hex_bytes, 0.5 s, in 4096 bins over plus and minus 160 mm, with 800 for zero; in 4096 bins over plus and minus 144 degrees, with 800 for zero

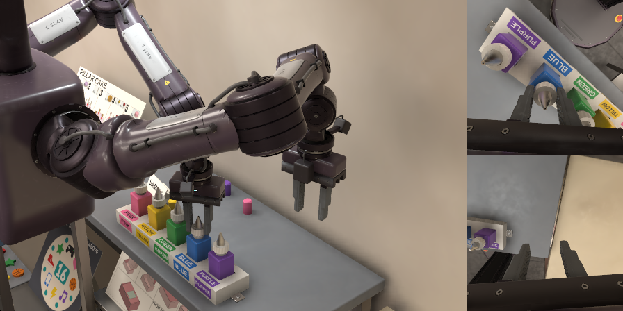R 144 674 1081, 0 100 0, 79 0 -61, 42. L -79 808 1225, 0 100 0, -96 0 27, 31. Base. Camera 920, 0 46 89, 100 0 0

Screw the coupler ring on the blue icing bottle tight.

7FD8048018008008009DE80A8078058037FD97C9DC800800800
